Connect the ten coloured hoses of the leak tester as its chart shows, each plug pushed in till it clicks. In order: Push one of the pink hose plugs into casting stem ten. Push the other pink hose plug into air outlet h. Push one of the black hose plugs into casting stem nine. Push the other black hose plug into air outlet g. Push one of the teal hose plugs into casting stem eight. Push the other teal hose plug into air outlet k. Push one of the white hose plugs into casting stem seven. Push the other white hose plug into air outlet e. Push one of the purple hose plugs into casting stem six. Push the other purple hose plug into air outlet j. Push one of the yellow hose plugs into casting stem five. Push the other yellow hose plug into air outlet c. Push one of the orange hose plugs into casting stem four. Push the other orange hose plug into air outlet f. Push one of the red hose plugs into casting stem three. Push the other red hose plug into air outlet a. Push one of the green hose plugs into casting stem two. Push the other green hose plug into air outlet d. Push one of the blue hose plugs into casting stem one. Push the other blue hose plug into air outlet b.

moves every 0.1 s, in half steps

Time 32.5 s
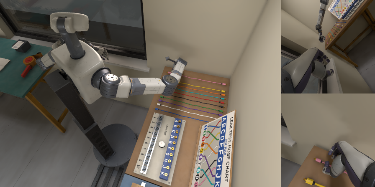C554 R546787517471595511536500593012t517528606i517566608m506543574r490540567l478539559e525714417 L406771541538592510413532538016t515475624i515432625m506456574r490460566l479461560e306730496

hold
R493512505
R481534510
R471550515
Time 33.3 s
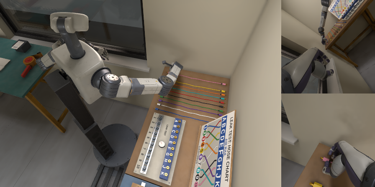C554 R541800520471595511535500594013t517528606i517566608m506544575r490540567l478539559e519721422 L406771541538592510413532538016t515475625i515432625m506456574r490460566l479461560e306730496

R498530499
R500520500
R500514500
R499512502
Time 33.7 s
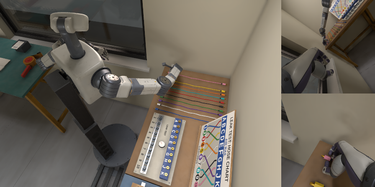C554 R540804520471595511535500594013t517528606i517566608m506544575r490540567l478539559e516724424 L406771541538592510413532538016t515475624i515432625m506456574r490460566l479461560e306730496

R500512500
R500508500
R501506498
hold
hold
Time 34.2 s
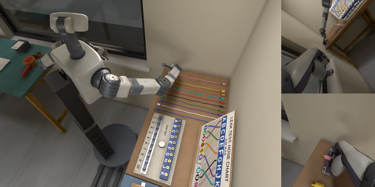C554 R540805520471595511535500593013t518528606i518566608m506544575r490540567l478539559e515725425 L406771541538592510413532538016t515475624i515432625m506456574r490460566l479461560e306730496

Rt500505500i501495500
hold
Ri500495500
Ri500495500
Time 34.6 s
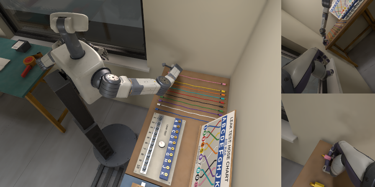C554 R541805520471595511535500593006t518532606i518561608m506544575r490540567l478539559e516725425 L406771541538592510413532538016t515475624i515432625m506456574r490460566l479461560e306730496

Ri500495500
Rt499502500i500495500
Rt500502499i501496498m500500499r500500499
Rt501513493i503487492m500500497r500500497l500501498
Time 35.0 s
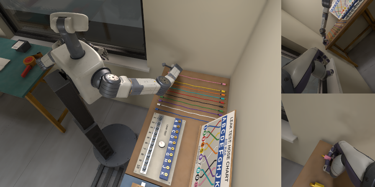C554 R541805520471595511535500593003t518533606i519558607m506543574r490540566l478539559e516725425 L406771541538592510413532538016t515475624i515432625m506456574r490460566l479461560e306730496

Rt503523486i505480485l501500497
Rt503525484i505478483m500500497r500500497l501501497
R500498500t503525485i505477484m500500497r500500497l501501498e506492500
R500476500m500500497r500500497l501501498e521478489
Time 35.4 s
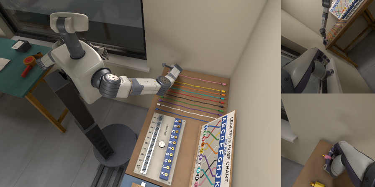C554 R540805520471595511535500594000t518535605i519557606m506544570r490540562l479540556e516725425 L406771541538592510413532538016t515475624i515432625m506456574r490460566l479461560e306730496

R497448497t503523486i505478486m500500497r500500497l500500498
R481430486t503520488i504481488m500500497r500500497l500500498
R462430474t502516491i503484490m500500497l500500498
R451442468t502515491i503485490m500500497r500501497l500501498
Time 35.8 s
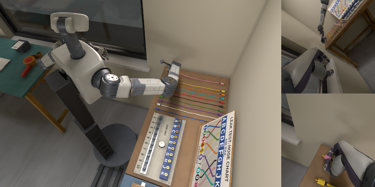C554 R536793517472595511536500593000t518535605i519557608m506544566r490540559l479540553e524716416 L406771541538592510413532538016t515475624i515432625m506456574r490460566l479461560e306730496

R457456470t503518489i504482488m500500497l500501498
R473474482t503520487i504480486r500501498
R490490494t503523485i504478483m500501498r500501499l500501499
R497500500t504525483i506476481
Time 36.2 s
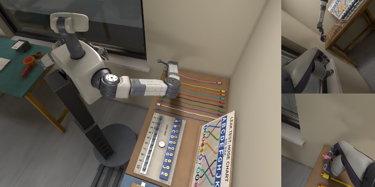C554 R531788513472595511536500593000t518535605i519557607m506544563r490541557l478542551e528711410 L406771541538592510413532538016t515475624i515432625m506456574r490460566l479461560e306730496

Rt503522487i505479485m500501499r499501499l500501499
Rt503517490i504482488m500501498r499501498l500501498
Rt502513493i503486492 B500500496
Rt501511494i502488493r500501499l500500499 B500500486
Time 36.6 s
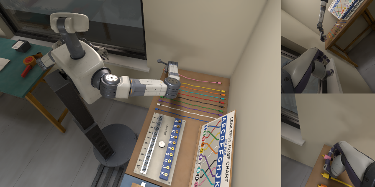C554 R532788513471595511536500593002t518535605i519557608m506545561r490542555l478543549e528711410 L406771541538592510413532538016t515475625i515432625m506456574r490460566l479461560e307730496

Rr500502500l500500501 B500500471
B500500455
Rt503511494m500500501r500501500l501499501 B500500441
B500500432
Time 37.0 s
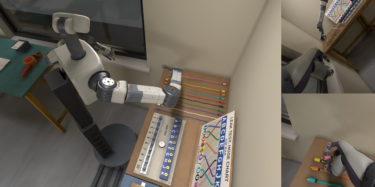C554 R541788497473595514546500589000t516535605i527555607m506545561r490544555l478542550e525711395 L420771540539592505418532548016t515475625i515432625m506456574r490460566l479461560e316730506

B500500427
Rt505511494i494489492 B500500425
B500500427
B500500432
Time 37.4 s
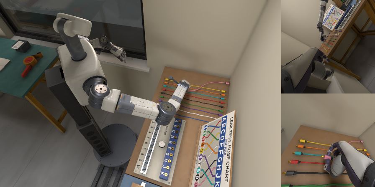C554 R554788462477595520566500575002t518535605i521557608m506545562r490544555l478542550e516711369 L446771531539592496432532566016t515475624i515432625m506456574r490460566l479461560e335730522

B500500442
Rt504512494i501488493 B500500455
B500500469
B500500485
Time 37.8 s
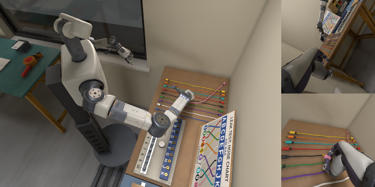C554 R558788443480595523574500567002t520535605i518557608m506545562r490544555l478542550e507711353 L459771525538592491440532573016t515475624i515432625m506456574r490460566l479461560e349730530

hold
hold
hold
Rt500512495i502489493
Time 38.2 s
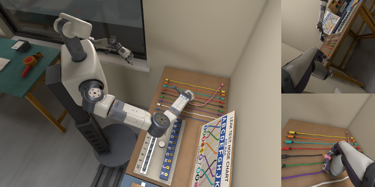C554 R558788443480595523574500567002t521535605i518557608m506545562r490544555l478542550e507711352 L459771525538592491440532573016t515475625i515432625m506456574r490460566l479461560e350730530

hold
hold
hold
hold
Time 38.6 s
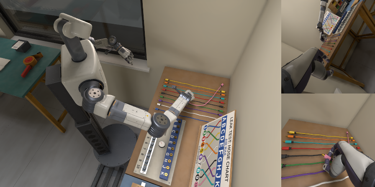C554 R558788443480595523574500567002t520535606i518557608m506545562r490544555l478542550e507711352 L459771525538592491440532573016t515475625i515432625m506456574r490460566l479461560e350730530

R494486495501494493500 L514500493500500503500
R486470488500488484500 L530500484499498504500
R479454479500480476500 L545498476500496506500
R474446475500476473500 L554500473500496506500
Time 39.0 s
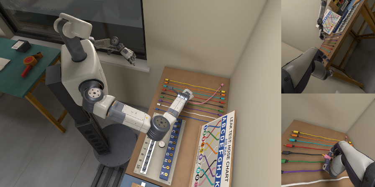C554 R555782440489597521567492574002t520535606i518557608m506545562r490544555l478542550e506708347 L465771522536593492438530572016t515475625i515432625m506456574r490460566l479461560e354731533

R471440472501474469500 L562498466501496508500
R468438472499472467500 L569500464499496510500
R470438474501472466500 L571498464499496510500
R471440472501472469500 L571500464501494508500
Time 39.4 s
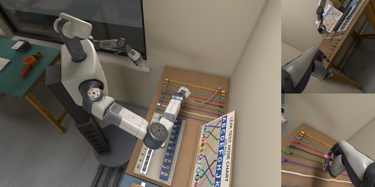C554 R550770435507597521549478584002t520535606i518557608m506545562r490544555l478542550e503702335 L478771515530595492434526571016t515475625i515432625m506456574r490460566l479461560e367733541

R470442471501472469500t501514493i503486491m500500501r500499500e478466449 L571498461501494508500
R470442471501472469500t501512495i503488493e477462450 L573498460499496507500
R468444472501472469500e474462451 L571498461499496507500
R468448472501472469500e473466455 L571500461499496510500
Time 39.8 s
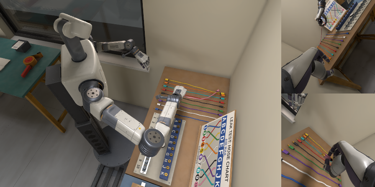C554 R545758429524594524526470592002t520534606i518557608m506545563r490543556l478542550e498696324 L492771507524597493430522568016t515475625i515432625m506456574r490460566l479461560e384739542

R471452472499472467500t501513493i503487492e473462458 L570500463499494510500
R471456472499474467500t501512494i503488493e473458461 L570500463499494510500
R473460473501474469500e475454465 L569500464501496508500
R473466473502474470500i503487492 L567500466501496508500
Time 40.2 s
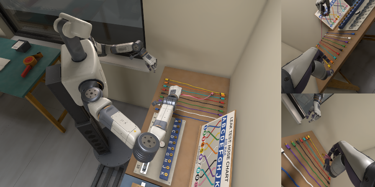C554 R540750424539587530502466594002t520534606i518557608m506545563r490543556l478542550e493688317 L505771500518598493427518566016t515475625i515432625m506456574r490460566l479461560e401745538

R476470473501476472500 L564498466499496507500
R476472473501476472500 L563500468499496507500
R471476475500474470500 L563500468501496508500
R471476472499472467500t501513494 L567500463501494508500
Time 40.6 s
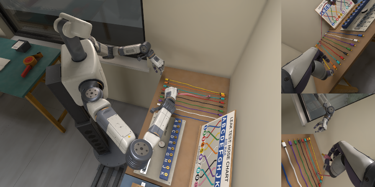C554 R535744419550578538480467592002t520534606i518557608m506545563r490543556l478542550e485687309 L518771494512599493424513564016t515475625i515432625m506456574r490460566l479461560e417747533

R473474471501472466500t501516492i504484490 L571498461501494508500
R474478469501472466500t501518489i504482487 L571500461501496508500
R473480471501472466500t502521487i505480485 L571498464501496508500
R474480472501470466500t502523485i505478483 L570500463501496508500
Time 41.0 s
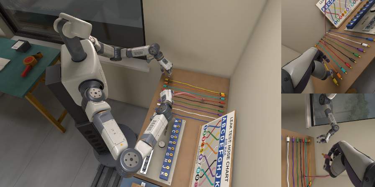C554 R530739413558566548457474586001t520535605i519557607m506545563r490543556l478542550e475693303 L532771486506600493422509561016t515475625i515432625m506456574r490460566l479461560e433747526

R474480472501470466500t501519489i504481487m500500499r500501500 L571500464501494508500
R474480469501472466500t501517491i504482488 L570500463498494509500
R475482470499474467500 L564498466499496507500
R475482470499474467500t500514493i503485490 L556498470499496507500
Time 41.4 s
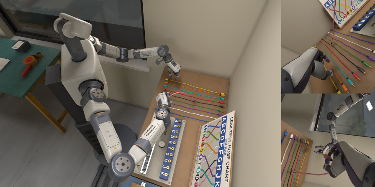C554 R526735408561554558439484578001t520535605i519557608m506545562r490544556l478542550e467691298 L543771480500600493419505559016t515475625i515432625m506456574r490460566l479461560e448742518

R478486473501474469500t500511495i503488493 L549500474500496506500
R480492477501476472500 L544502477500496506500
R485504481501480477500 L540500482
R488516484500484482500 L536498484500498503500
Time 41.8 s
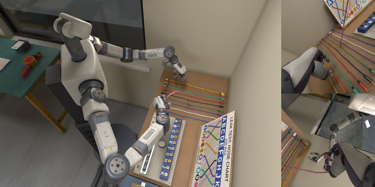C554 R521733404560541569425498566002t519535606i518557608m506545562r490544556l478542550e463688296 L553771475496600493418501557016t515475625i515432625m506456574r490460566l479461560e457738511

R491518489499490489500 L525500487500498503500
R495510496 L512500492
R498504499
hold
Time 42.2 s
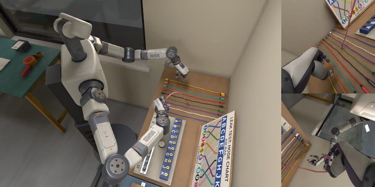C554 R521735403559539571423501564002t519534606i518557608m506545562r490544556l478542550e462688296 L555771474495600493418500557016t515475625i515432625m506456574r490460566l479461560e460735509

hold
hold
hold
hold
R502500501
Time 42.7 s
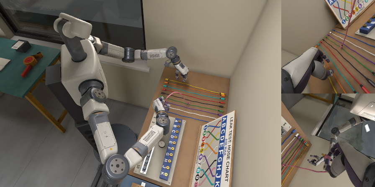C554 R521735403559539571423501564002t519534606i519557608m506545562r490544556l478542550e462688296 L555771474495600493418500557016t515475625i515432625m506456574r490460566l479461560e460735509

hold
hold
hold
hold
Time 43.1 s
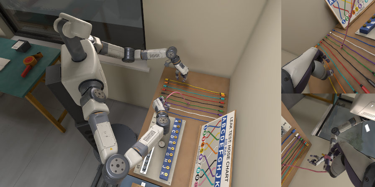C554 R521735403559539571423501564002t519534606i519557608m506545562r490544556l478542550e462689296 L555771474495600493418500557016t515475625i515432625m506456574r490460566l479461560e460735509

hold
hold
hold
hold
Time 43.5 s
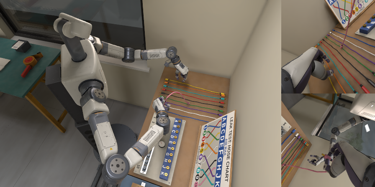C554 R521735403559539571423501564002t519534606i519557608m506545562r490544556l478542550e462689296 L555771474495600493418500557016t515475625i515432625m506456574r490460566l479461560e460735509

hold
hold
hold
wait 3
L511508472499496492500
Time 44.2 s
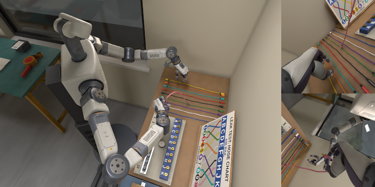C554 R521735403559539571423501564002t519534606i519557608m506545562r490544556l478542550e462689296 L555771474495600493417500556016t515475625i515432625m506456574r490460566l479461560e460735509

L522516442500492484500
L531524413500488476500
L536522404500486473500
L535526403500486473500
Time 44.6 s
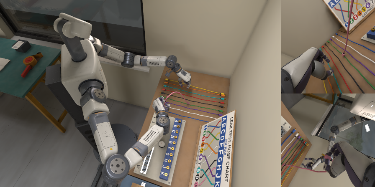C554 R521735403559539571423501564002t519534606i519557608m506545562r490544556l478542550e462689296 L562775458511599493414513550016t515475625i515432625m506456574r490460566l479461560e460739501

L533528411501488474500
L524542428500490482500e503504463
Rt499511494m500500501 L515552444501494487500e510494485
L507558461e512490495
